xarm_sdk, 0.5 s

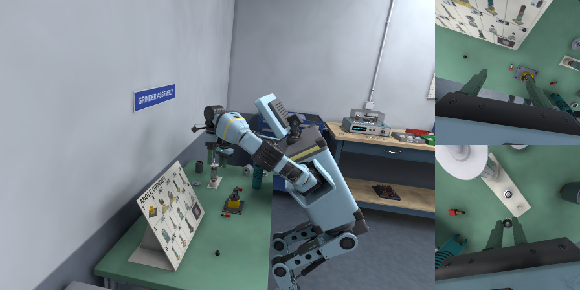R 538 -152 104, 1 0 -100, 89 -46 1, 21. L 522 311 315, -1 1 -100, 6 -100 -1, 84. Base. Camera 293 1482 755, 17 -94 -30, -98 -19 7
right.set_servo_cartesian([537.5, -152.1, 103.9, 179.6, -0.4, 62.5])
right.set_gripper_position(159)
left.set_servo_cartesian([521.8, 310.7, 315.0, -179.7, 0.4, 3.2])
left.set_gripper_position(646)
base.move(0.0, 0.0, 0.0)

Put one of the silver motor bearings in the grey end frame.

right.set_servo_cartesian([458.6, -63.6, 175.3, 180.3, 0.0, 73.7])
right.set_gripper_position(90)
left.set_servo_cartesian([521.7, 310.7, 315.1, -179.7, 0.4, 3.2])
base.move(-0.2, -0.1, 0.0)
